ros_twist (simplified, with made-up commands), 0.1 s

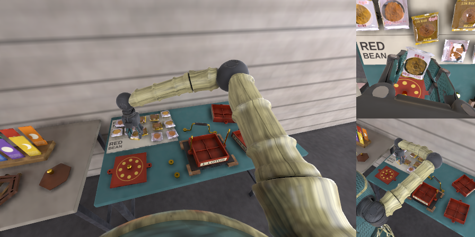R 713 140 95, 1 0 -100, -24 -97 -1, 51. Base. Head -10 41. Camera 133 -15 695, 74 -13 -66, -17 -98 0

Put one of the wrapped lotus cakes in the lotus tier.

twist: {linear: {x: -0.031, y: -0.235, z: 0.040}, angular: {x: 0.01, y: -0.07, z: 0.19}}
gripper: {position: 0.050}
cmd_vel: {linear: {x: 0.000, y: 0.000}, angular: {z: 0.00}}
head: {pan: 0.00, tilt: 0.00}
